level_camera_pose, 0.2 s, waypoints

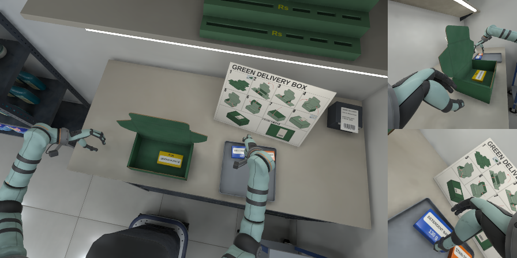R 228 936 247, 0 100 0, 6 0 100, 73, tips 12 -4 104, 18 81 105, 3 82 105. L -376 873 245, 51 79 -35, -71 15 -69, 27, tips 12 -19 105, 18 -59 105, 3 -59 105. Base. Camera 1861, 1 94 34, 100 -1 0
R557734312500600500506500600073t500500500i500500500m500500500 L406718311551579465429515431027t500500500i500500500m500500500 B500500500

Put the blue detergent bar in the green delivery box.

R558741309500600500505500600073 Li500499500
